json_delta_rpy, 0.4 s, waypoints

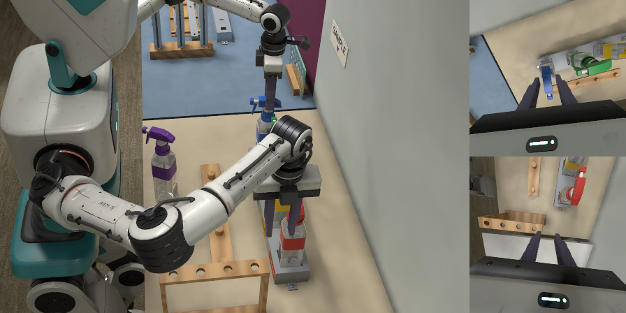R 479 -280 327, 0 0 -100, 100 -3 0, 36. L 552 232 269, 0 0 -100, -14 -99 0, 42. Base. Camera 268 -1012 1241, 11 72 -68, 99 -13 2

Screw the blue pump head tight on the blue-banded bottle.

{"right": {"position": {"x": 0.0, "y": -0.1, "z": 0.0}}, "left": {"position": {"x": -0.4, "y": 0.4, "z": -2.6}, "rotation": {"roll": 0.0, "pitch": 0.0, "yaw": -0.1}, "grip": 0.08}, "base": {"forward": -0.1, "left": 0.0, "turn_left": 0.0}}
